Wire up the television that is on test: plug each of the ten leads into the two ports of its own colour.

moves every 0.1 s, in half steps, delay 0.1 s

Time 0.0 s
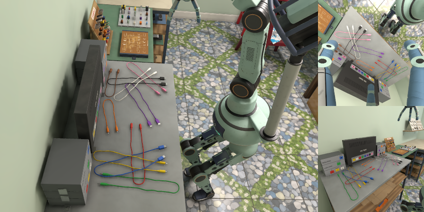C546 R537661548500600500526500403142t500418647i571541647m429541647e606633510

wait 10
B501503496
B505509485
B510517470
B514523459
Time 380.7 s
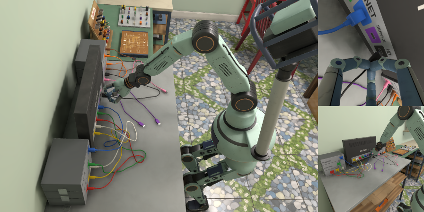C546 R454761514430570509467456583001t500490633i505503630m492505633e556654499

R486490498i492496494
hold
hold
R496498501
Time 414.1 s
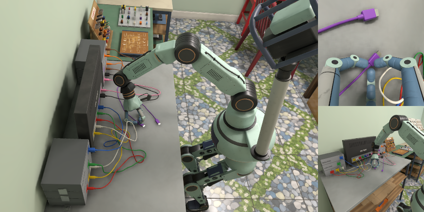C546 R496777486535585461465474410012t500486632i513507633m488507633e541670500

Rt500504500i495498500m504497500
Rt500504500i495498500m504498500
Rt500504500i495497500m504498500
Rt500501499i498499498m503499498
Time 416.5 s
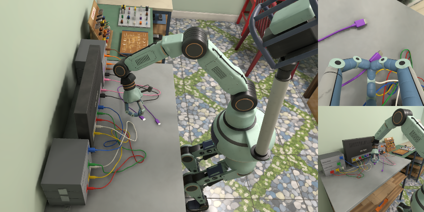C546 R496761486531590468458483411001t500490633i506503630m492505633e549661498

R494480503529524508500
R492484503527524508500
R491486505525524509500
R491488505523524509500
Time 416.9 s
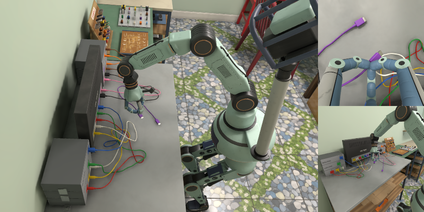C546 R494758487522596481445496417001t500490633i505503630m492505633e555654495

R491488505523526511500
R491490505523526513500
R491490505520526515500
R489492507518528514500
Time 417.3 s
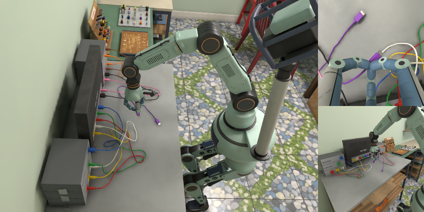C546 R492756489510599494429503430001t500490633i505503630m492505633e560650492

R489492507516528514500
R489492507514528516500
R489494507514528518500
R489494507512528520500
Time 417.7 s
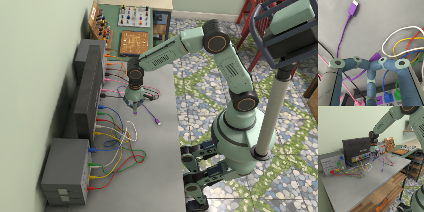C546 R489754491498600504415500447001t500490633i505503630m492505633e565647491

R489494507510528519500
R487494506508528519500
R487494506505528521500
R489496509503528523500
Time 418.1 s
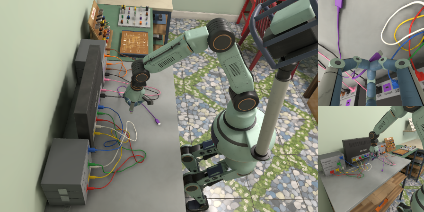C546 R486753492484598512407489466001t500490633i505503630m492505633e568645490

R489496509501528522500
R487496508499528522500
R485496508497528522500
R487496508493528521500
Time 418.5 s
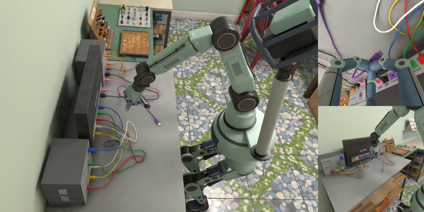C546 R483752494471594516405473487001t500490633i505503630m492505633e571643490

R487498508491528523500
R487498510491528523500
R487498510489526521500
R485498508487526521500
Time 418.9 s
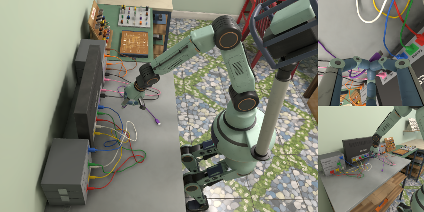C546 R479751497459590517410457509001t500490633i505503630m492505633e573642490

R485500508485526520500
R485500508483524520500
R485500510481522520500
R483500510480524518500
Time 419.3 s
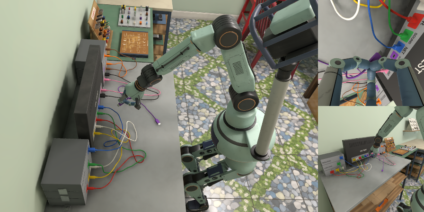C546 R475751499448584514423446534001t500490633i505503630m492505633e573642491

R483502508480524518500
R481504508478522517500
R481504510476520515500t500507496m509494493
R480504512474522513500t500506496
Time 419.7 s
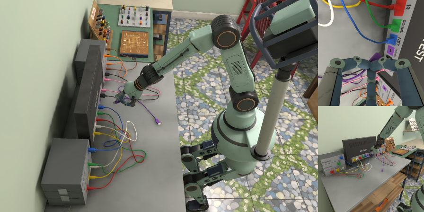C546 R471752500441580510435446553001t500490633i505503630m492506633e571643492

R479506509472520513500
R477508509472520513500t500506496
R475510509472520511500t500507495i493497496m510493492
R473514509471518508500t500506496i494497497m509494493
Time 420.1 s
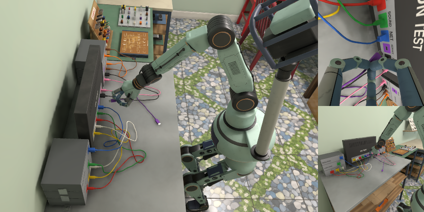C546 R466754502435576503450454573001t500490633i505503630m492506633e567645494

R471518506469516506500i494497496
R467526506467516504500i494497497
R465530504467514502500
R477518503482508502500t500507495i493497496m510493492
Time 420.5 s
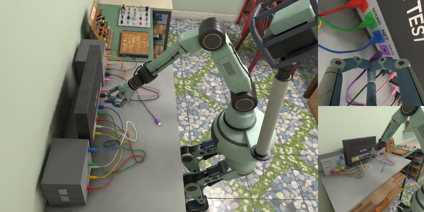C546 R458759503432573493461472587001t500490633i505502631m492506634e560651497

R492506501494504501500
Rt500508495i493497495
R500498500
hold
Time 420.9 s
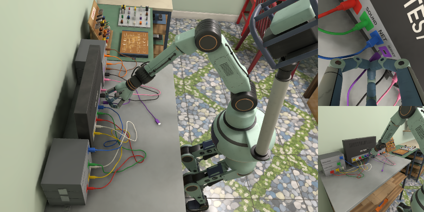C546 R457760503432573492462474589001t500490633i505503631m492506634e559652498

hold
hold
R496498503504504501500t500507495i494497496m509493492
R489498505510510501500
R487498504512514502500
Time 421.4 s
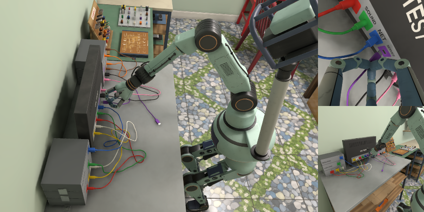C546 R456760503431573497466471589001t500490633i505503631m492506634e558652497

R491502505508510499500
R496506503
R493506505
R493506507
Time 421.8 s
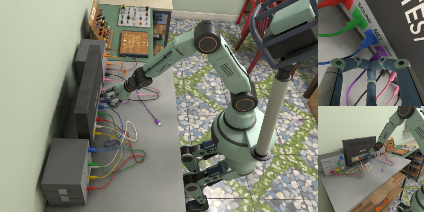C546 R455761504432573503469468590001t500490633i505503631m492506634e557653496

R493504505500500502500
R494500501501500504500
R492494497501500506500m510493492
R491488495501500508500t500508494i493496495m511492491
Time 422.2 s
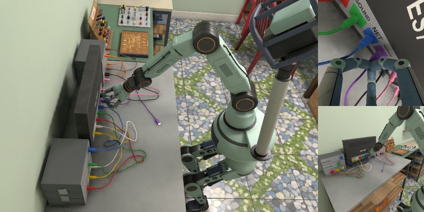C546 R454761505431572503470467589001t500490633i505502631m492506634e557653496

R490488497501502508500t500509494i492496494m512492490
Ri491495494
R492498499500500502500
hold
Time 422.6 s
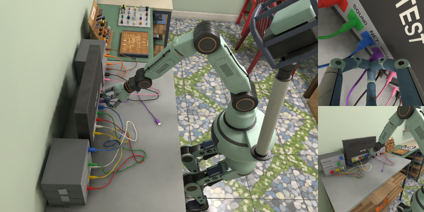C546 R454759504428569504471466590001t500490633i505502631m492505634e557653496

hold
hold
R490502499499500506500t500513490i487493489m517489485
R486502500500500512500t500514489i486492487m519489483
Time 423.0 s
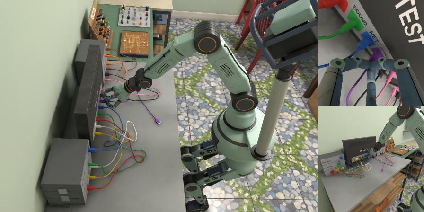C546 R453759504427568503472466590001t500490633i505502631m492505634e557653496

R482502502502500512500
R476498501501500510500t500515489m519488482
R474500501
R474498501
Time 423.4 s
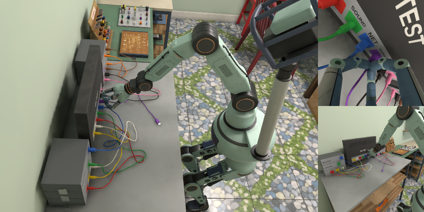C546 R452760504423564503473463589001t500490633i505502630m492505634e555654496

R474498501
hold
hold
R486498500t500512492i489495492m515491487
R498498502t500510494i492496494m513492490
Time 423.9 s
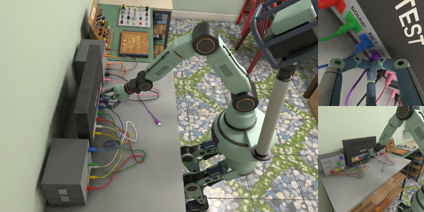C546 R452760504423564503474463589001t500490633i505502630m492505634e556654496

R502498502t500508495i494497496m510494492
R506498501t500507496i495498497m509494493
R506498501t500503497i499500499m505497495
R506500501t500496498i506504500m497501497
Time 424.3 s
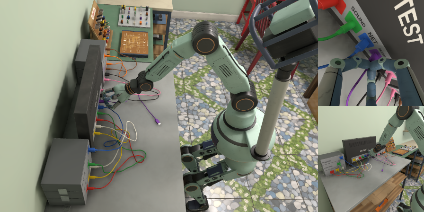C546 R452759504423563503474463589001t500490633i505502631m492506634e556654496

R508500501t500492500i511507502m492504499
R508498501t500491500i511507502m491504500
R506498499t500492501
R508496499t500494500
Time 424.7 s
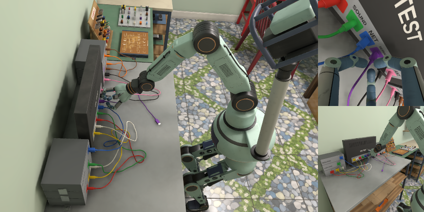C546 R454759504423563504474463589021t500481632i516509633m485509633e557653496

R510490499m498501500
R514484500502498502500
R526472499507490505500
R536462501513480506500t500501500
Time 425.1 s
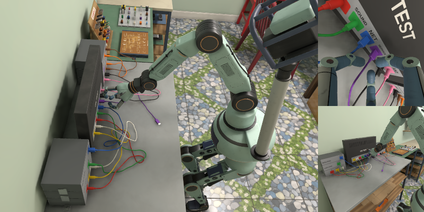C546 R458755504421562503472460587024t500478632i517509633m483510633e561650496

R542466501517474506500t500503500
R546474500517470506500
R546484500516468504500
R546492500516466502500
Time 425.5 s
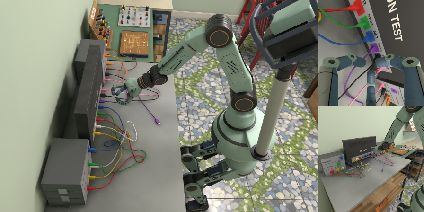C546 R467749504419558493456448574023t500481632i517509633m483510633e570644497

R547496498514466502500
R547500498512466502500
R546502500512466500500
R544504500510466497500
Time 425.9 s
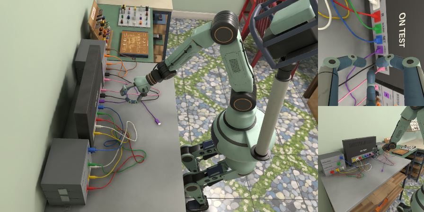C546 R479749504423559477438440551023t500481632i517509633m483510633e574642499

R542506499510464497500
R542508499509464495500
R542510499509464495500
R540510499509464495500
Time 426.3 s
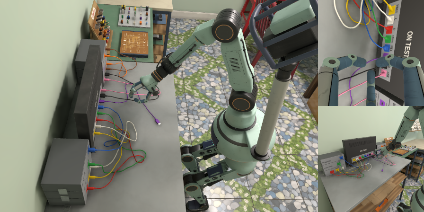C546 R488750503431563463427439531023t500481632i517509633m483510633e576641502

R538510499507464493500
R536510501507464491500
R534512500507466491500
R533512498507466491500
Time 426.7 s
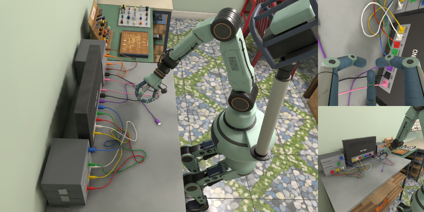C546 R496753503447569451419442507023t500481632i517509633m483510633e575642505

R531512498507464491500
R528512500505466489500
R528512500507466489500
R527514497507466489500
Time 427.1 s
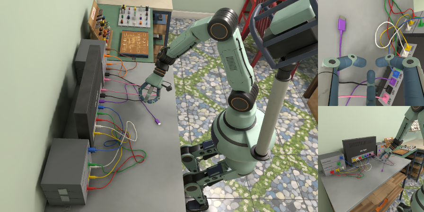C546 R503756502466575443416449482023t500481632i517509633m483510633e572644507

R525516495508466487500
R523516497508466487500
R521516497508466487500
R519518496508466487500
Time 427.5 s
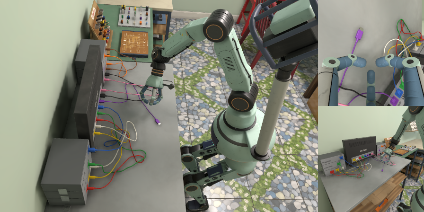C546 R510760502492581443421460454023t500481632i517509633m483510633e568647508

R517520496508466487500
R515522496508468487500
R511528493508468487500
R507530493508470487500
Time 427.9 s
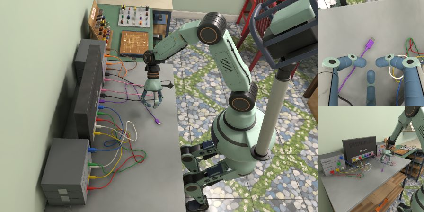C546 R513765501511584447430469436023t500481632i517509633m483510633e561651508

R505518495505480491500
R502506498
hold
hold
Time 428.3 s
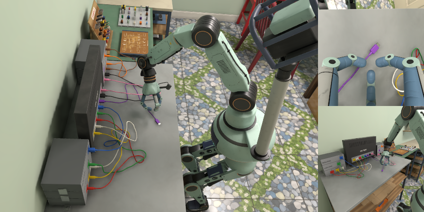C546 R514767500519585451434474429023t500481632i517509633m483510633e558653507

R504510486
R509522473500498500500
R514526470500496500500
R512526471500496500500
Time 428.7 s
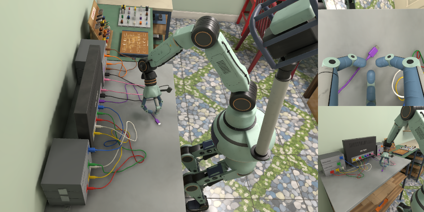C546 R516771496520585451435474428023t500481632i517509633m483510633e557654506

R509526479
R503526488500498502500
R502520496
R500512500500500500500
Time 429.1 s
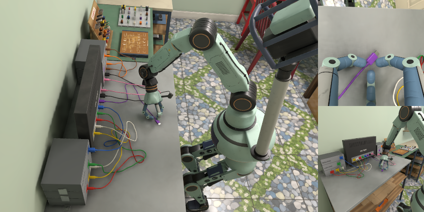C546 R517777493520585451437473427023t500481632i517509633m483510633e555656505

R500506502
hold
R500500500
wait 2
R500502500
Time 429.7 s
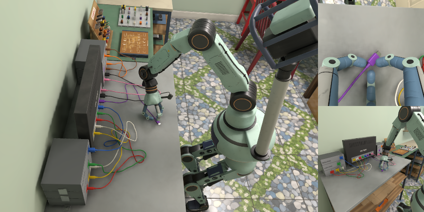C546 R517777493520585451437473427022t500481632i517509633m483510632e554656506

R500504500t500504500i495498500m504497500
hold
Rt500504500i495497500
Rt500504500i496497500m504497500
Rt500504500i496497500m504497500
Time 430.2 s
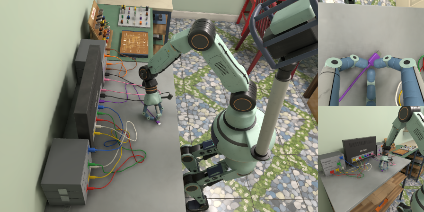C546 R517778493520585451437473427011t500486632i511506633m488507632e554656506

Rt500504500i495497500m504497500
Rt500504500i495497500m504497500
Rt500499500i499500500m500499500
Rt500502498i497498497m503498497
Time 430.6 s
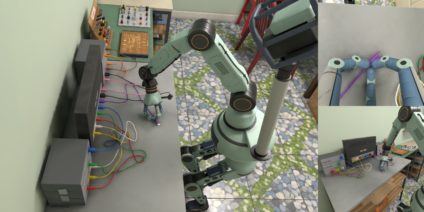C546 R517777493520585451437473427006t500488633i509505634m490506634e554656506

Rt500503497i495497495m505497495
Rm505497496
Rt500502499i498499499m503498498
Ri500500501
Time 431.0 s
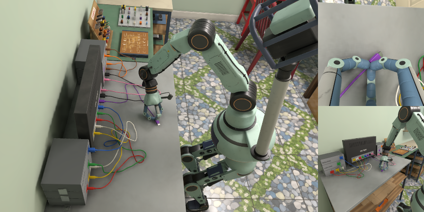C546 R517778493520585451437473427003t500489632i506503630m491505632e554656506

R500494500i501501502
R500486500t500502499
R500480500i500500501m502497498
R500474500
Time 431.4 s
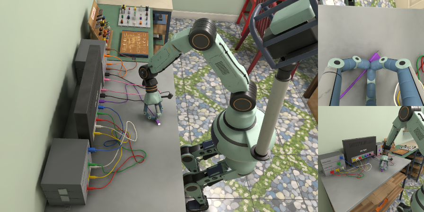C546 R517775493520585451437473427003t500489632i506504631m491505632e556655505

R500468500
R500464500
R500460500i498499499m503498498
R500460500
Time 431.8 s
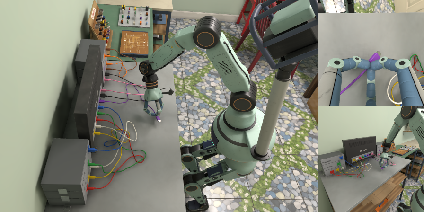C546 R517767493520585451437473427003t500489632i506503631m491505632e560651504

R500476500
hold
hold
hold
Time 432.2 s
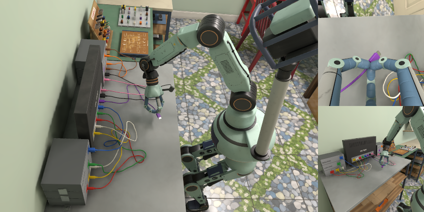C546 R517764493520585451437473427002t500489632i506503631m491505632e562650503

R497484508502516502500t500503498i498499498m504497497
R494470517501532506500t500505497i495497496m507496495
R493470525501536506500
R488478533503536506500i495497497
